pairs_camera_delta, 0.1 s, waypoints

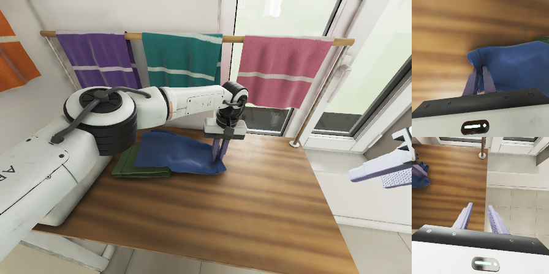R 336 83 313, 5 47 88, 97 17 -15, 47. L 41 79 587, -13 74 66, -99 -6 -12, 15. Base. Head 0 42. Camera 468, 0 -74 -67

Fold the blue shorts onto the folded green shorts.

R: position x=+0 y=+0 z=+1 | L: position x=-3 y=+3 z=+2 rotation rx=-0.1 ry=-0.5 rz=+0.6 grip=-8 | base forward=+0 left=+0 turn_left=+0.0 | head pan=-0.1 tilt=+0.0
